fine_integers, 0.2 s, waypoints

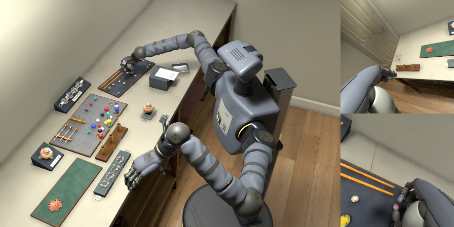R 409 -732 14, 2 -3 -100, 47 -88 3, 9, tips 17 30 106, 18 64 108, 7 43 75, -10 40 66, -22 39 60. L 531 300 374, 0 0 -100, -100 0 0, 96, tips 15 12 123, 21 -106 124, 4 -106 125, -13 -107 122, -28 -104 102. Base. Camera 676 1073 1420, -20 -69 -69, -96 27 1
40906,-73237,1366,30148,7571,176,878,1719,3009,10612,1780,6435,10790,654,4339,7465,-952,4009,6622,-2155,3913,5961,53133,30020,37421,22212,-22203,-4,9600,1508,1201,12308,2108,-10566,12423,401,-10619,12530,-1251,-10691,12154,-2812,-10437,10222,0,0,0

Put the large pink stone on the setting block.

40924,-73234,1063,30134,7574,159,871,1725,3004,10540,1779,6436,10793,653,4344,7480,-965,4000,6558,-2097,3940,5924,53135,30058,37411,22211,-22200,3,9600,1508,1201,12308,2108,-10566,12423,401,-10619,12530,-1251,-10691,12154,-2812,-10437,10222,-32,0,3
